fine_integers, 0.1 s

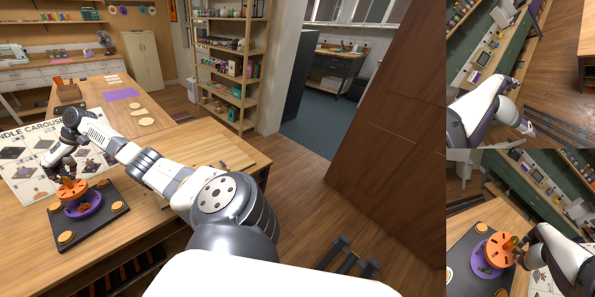R 680 -421 168, 6 7 -100, 60 79 9, 6, tips 15 33 124, 15 63 126, 7 45 63, -10 43 56, -22 42 51. L 555 313 301, 0 0 -100, -100 0 0, 96, tips 15 12 123, 21 -106 124, 4 -106 125, -13 -107 122, -28 -104 102. Base. Head -81 37. Camera 64 -86 631, 13 -78 -61, -99 -16 0
68046,-42114,16766,9881,29455,1390,612,1489,3289,12432,1519,6262,12559,670,4540,6309,-1044,4268,5616,-2199,4198,5110,55469,31280,30123,-22218,22211,-3,9600,1505,1199,12309,2111,-10565,12424,402,-10618,12530,-1256,-10690,12154,-2815,-10436,10223,0,0,0,-14080,6514

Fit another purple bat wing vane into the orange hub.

68024,-42092,16744,9881,29455,1391,766,1494,3061,12427,1469,6361,12561,670,4240,6709,-1044,4168,6016,-2099,3998,5610,55473,31275,30121,-22218,22210,-3,9600,1503,1196,12309,2112,-10564,12424,402,-10617,12530,-1257,-10692,12154,-2816,-10435,10223,-12,-12,2,-14059,6516
